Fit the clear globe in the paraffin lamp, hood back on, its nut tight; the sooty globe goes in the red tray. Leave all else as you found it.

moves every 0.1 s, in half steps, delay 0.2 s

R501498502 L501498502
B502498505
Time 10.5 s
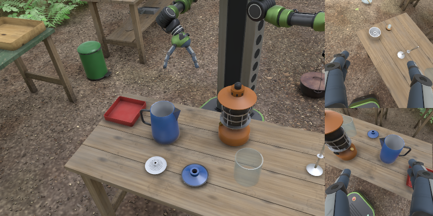C540 R499678530491570429401486498126t500425646i512574647m488574647e520639649 L653677469526578444414492450126t500575645i512426647m488426647e598639575

B508494517
B516489533
L494498502 B524485547
B530481559
B534479566
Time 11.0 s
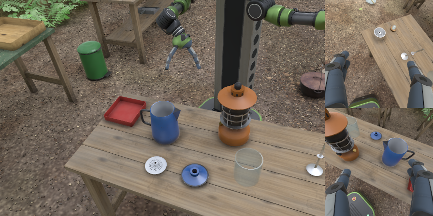C540 R502677523497570428402486490126t500425646i512574647m488574647e511639643 L660677476530579446418492443126t500575645i512426647m488426647e595639576

B535478569
R500500500 B534479568
B531481562
B526484552
B519488539
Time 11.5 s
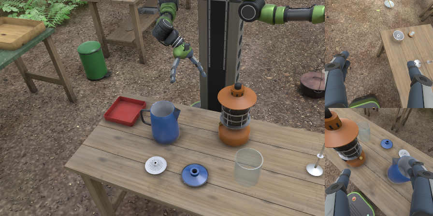C540 R508678499517570431408486464126t500425646i512574647m488574647e488639620 L674677496544578456436493423126t500575645i512426647m488426647e587639576

B511492523
hold
hold
hold
hold
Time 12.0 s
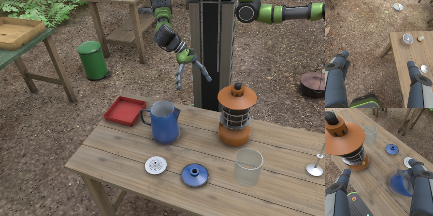C540 R511677495521570432410486459126t500425646i512574647m488574647e483639613 L677677502546578459441492420126t500575645i512426647m488426647e584639576

hold
hold
hold
hold
hold
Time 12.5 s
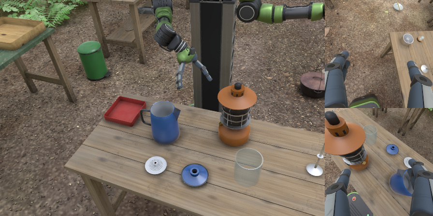C540 R511678495521570432410486459126t500425646i512574647m488574647e483639612 L677678501546579459441493420126t500575645i512426647m488426647e584639576

hold
R508490499504508501500t500506500i500494500m500494500 L486500503499504498500
R519482495510516503500t500512500i500488500m500488500 L469504503496512495500
R538464486521530505500t500511500i500489500m500489500 L439510503492522490500
R558450479530544506500t500511499i500490499m500490499 L414514504487534483500
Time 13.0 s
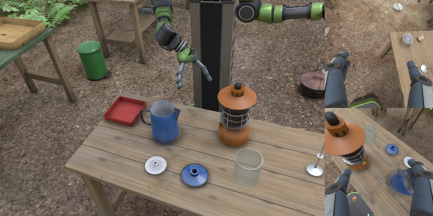C540 R513677495518572432409486462119t500431646i512567647m488567647e483639612 L675678501546578457439493421126t500575645i512426647m488426647e583639577

R579432471540560505500t500511499i500489499m500489499 L388520507482544481500
R594422466546572502500t500511500i500489500m500489500 L371524509479552478500
R606418459551580499500t500512500i500488500m500488500 L363526510475556479500
R611424455553582493500t500513500i500487500m500487500 L361528510473556480500
R616438449554586491500t500512500i500488500m500488500 L359528511472558482500
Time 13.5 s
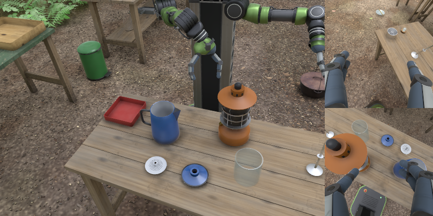C540 R527665489491588453401489498085t500448646i512550647m488550647e489636594 L653682502539566436417495444126t500575645i512426647m488426647e568637583

R614456445555586486500t500512500i500488500m500488500 L359528511471558485500
R606476446550582484500t500512500i500488500m500488500 L359528511470558488500
R591492452543574484500t500504500i500497500m500497500 L359528511469558490500
R568504464531558486500t500517496i500487498m500487498 L359528509468558495500
R545508477522540490500t500504500i500495500m500495500 L360526507467558497500
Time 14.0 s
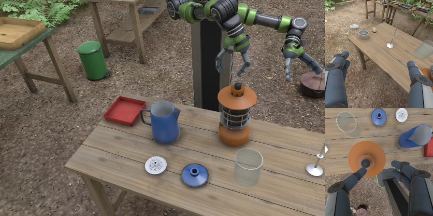C540 R551657477485599500416487553051t500466645i512534647m488534647e507621564 L621688503511545412401497486126t500575645i512426647m488426647e558634587

R524506489512522491500t500515497i500488498m500488498 L360526502468558499500
Rt500497502i500501501m500501501 L361528500468558501500
Rt500496501 L361528493469558503500
L364528490470556507500
L374526487473552508500
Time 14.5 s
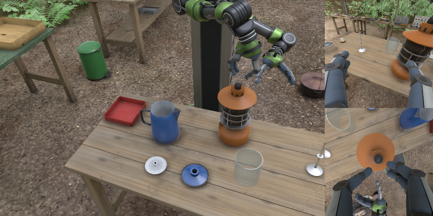C540 R556658475489599510424486563037t500473645i512527646m488527646e511614558 L594693502477526406403499523126t500575645i512426647m488426647e561634591

L386524484477546508500
L412518486484536508500
L436512489489524506500
L464506494493514505500
hold
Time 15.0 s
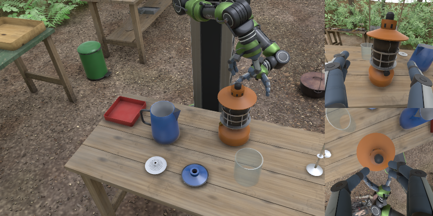C540 R556658475490599509424486563042t500470645i512529647m488529647e511615558 L571698499448510415414500552126t500575645i512426647m488426647e574637590

hold
hold
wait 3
R498498505 L499498504
hold
hold
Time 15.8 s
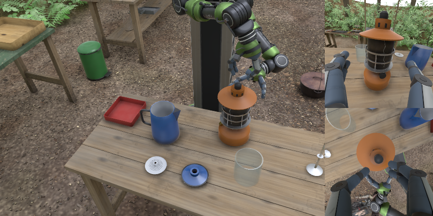C540 R556658475490599509423486563042t500470645i512529647m488529647e511615558 L570698499447509416415499553126t500575645i512426647m488426647e575637589

hold
hold
R497500503498504501500t500503499i500497499m500497499 L494498496
R496504501498508501500t500516496i500487497m500487497 L487498488
R492512501498514501500t500504499i500497499m500497499 L476500475
R489518500499518498500t500516495i500487497m500487497 L465500462
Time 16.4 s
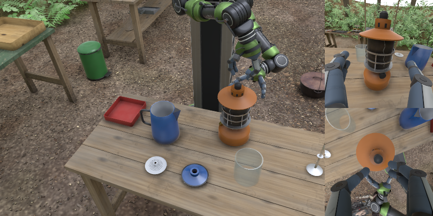C540 R555659475490599509425486565027t500478643i512523645m488523645e510615558 L569698497447509416415499553126t500575645i512426647m488426647e575637589

R487524498499524498500t500494503i500504502m500504502 L456502450
R487526498497524499500t500494503 L451502441
R489528500497520499500i500507502m500507502 L452504439
R492526501497516499500t500496501 L455502440
R494524502 L459504447
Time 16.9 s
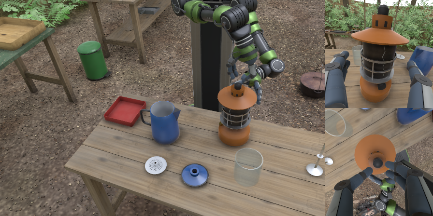C540 R553663474492599510435487575032t500475646i512524647m488524647e509617560 L561698487447508416415500553126t500575645i512426647m488426647e581638587

R497522503 L464502454
R499518503 L471502462
R499516503 L479500472
R499512504 L487500481
L492500490
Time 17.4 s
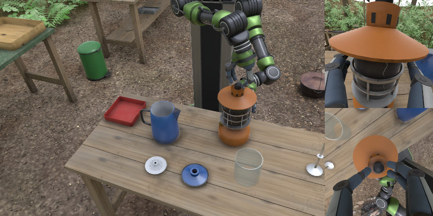C540 R553668474492599509438488577035t500474646i512526647m488526647e509617561 L554699477447508416415499553126t500575645i512426647m488426647e585639580

L494500496
R499500503
hold
hold
hold
Lt500496500i500504500m500504500
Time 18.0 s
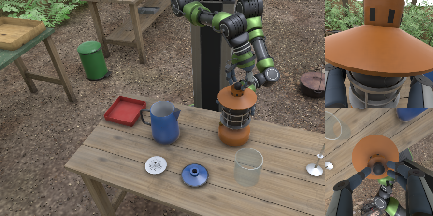C540 R553669474492599509438488577035t500474646i512526647m488526647e509618561 L553700476447509416415499553126t500574646i512427647m488427647e585639578

Lt500495500i500505500m500505500
Lt500495500i500505500m500505500
Lt500495500i500504500m500504500
Lt500495500i500505500m500505500
Lt500496500
Lt500496500i500504500m500504500
Lt500501500i500504500m500499500
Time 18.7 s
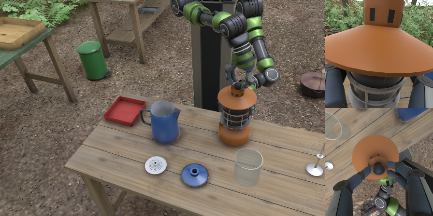C540 R553669474492599509438488577035t500474646i512526647m488526647e509618561 L553700476447509416415499553112t500566645i512438647m488435647e585639578

Li500504500
Li500504500
Li500504500
Li500504500
Li500504500
Lt500496501i500502500m500503501
Lt500488502i500507501m500509502
Lt500482503i500513501m500514502
Lt500482502i500515501m500513502
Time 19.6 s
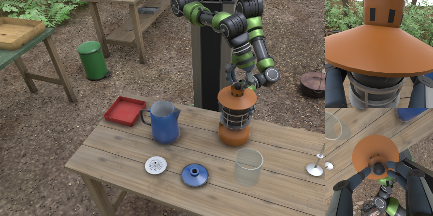C540 R553669474492599509438488577035t500474646i512526647m488526647e509618561 L553700476447509416415499553110t500566646i512442647m488435647e585639578

Lt500482502i500517501m500513502
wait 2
Rt500505500i500496500m500496500
R499496503500498500500t500506500i500495500m500495500
Ri500495500m500495500
Rt500506500i500495500m500495500
